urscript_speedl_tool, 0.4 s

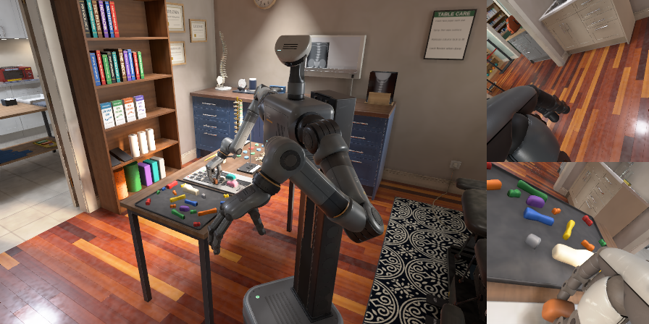R -180 780 1567, -3 100 -2, -89 -4 -46, 9, tips 16 27 124, 25 60 125, 6 45 63, -14 42 56. L -16 434 575, 0 100 0, 95 0 32, 96, tips 17 13 122, 29 -106 123, 6 -107 125, -18 -107 121. Base. Camera 833, 0 39 92, 100 1 0

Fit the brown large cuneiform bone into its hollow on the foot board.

speedl(in_tool([-0.036, -0.039, 0.011, 0.00, 0.02, -0.73]), a=5) # right
rq_move(255) # right
set_thumb([0.000, 0.000, 0.000]) # right
set_index([0.000, 0.000, 0.000]) # right
set_middle([0.000, 0.000, 0.000]) # right
set_ring([0.000, 0.000, 0.000]) # right
speedl(in_tool([0.000, 0.000, 0.000, 0.00, 0.00, 0.00]), a=5) # left
rq_move(0) # left
set_thumb([0.000, 0.000, 0.000]) # left
set_index([0.000, 0.000, 0.000]) # left
set_middle([0.000, 0.000, 0.000]) # left
set_ring([0.000, 0.000, 0.000]) # left
set_base([0.000, 0.000, 0.000])
